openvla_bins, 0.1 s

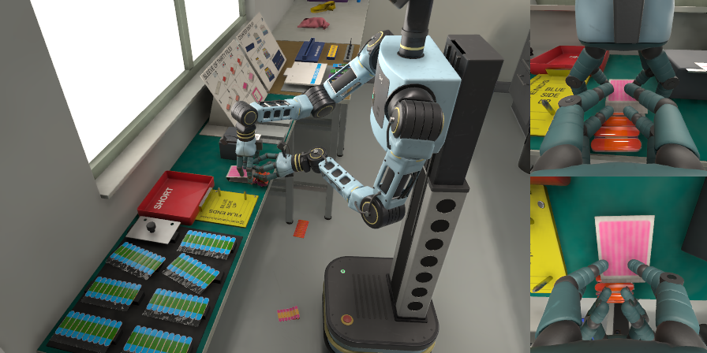R -58 -24 1425, 3 80 60, 20 -60 78, 24, tips 19 -21 131, 19 20 131, -19 57 131, -19 -57 131. L -30 -28 1408, -94 12 33, 20 -60 78, 13, tips 19 15 131, 19 -15 131, -19 -15 131, -19 15 131. Base. Camera 1675, -3 -80 -60

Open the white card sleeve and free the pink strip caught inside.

128 128 128 128 128 128 57 128 128 128 128 128 128 128 128 128 128 128 128 129 129 128 128 128 128 31 128 128 128 128 128 128 128 128 128 128 128 128 128 128 128
